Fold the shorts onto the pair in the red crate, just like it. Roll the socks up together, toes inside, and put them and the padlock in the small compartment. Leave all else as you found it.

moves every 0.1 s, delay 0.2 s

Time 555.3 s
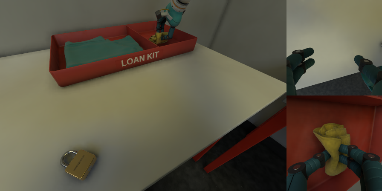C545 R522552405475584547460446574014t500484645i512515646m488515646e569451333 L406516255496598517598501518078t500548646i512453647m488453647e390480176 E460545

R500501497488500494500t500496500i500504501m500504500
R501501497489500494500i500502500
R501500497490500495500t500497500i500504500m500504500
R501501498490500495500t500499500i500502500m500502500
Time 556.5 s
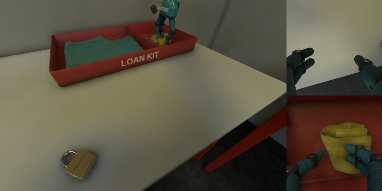C545 R524553401496600508453491588041t500471646i512528647m488530647e558465335 L406516255496598517598501518078t500548646i512453647m488453647e390480176 E460545

Rm500500499
R500499500t500499500i500501500
R500495500m500500501
R501489499t500498500i500502500m500501501
R501483498501500501500
R501480497t500497500i500502500m500501500
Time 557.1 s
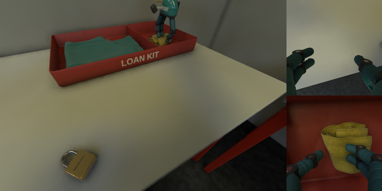C545 R525552401496600508453491588043t500470646i512529647m488531646e558464335 L406516255496598517598500518078t500548646i512453647m488453647e390480176 E460545

R501477496500502500500e506480498
R500476494499504499500t500497500i500503500m500502500
R498476490498504499500m500502500
R498479487497504499500t500497500i500503500m500503500
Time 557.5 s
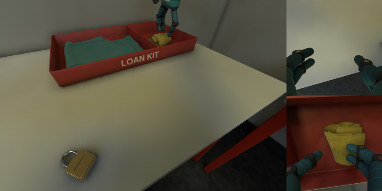C545 R525544400496600509454490588047t500468646i512531647m488532647e562457334 L406516255496598517598501518078t500548646i512453647m488453647e390480176 E460545

R497480486498504499500
R496483487498504499500t500497500i500503500m500503500
R496487489t500498500i500502500m500502500
R497491492499502500500
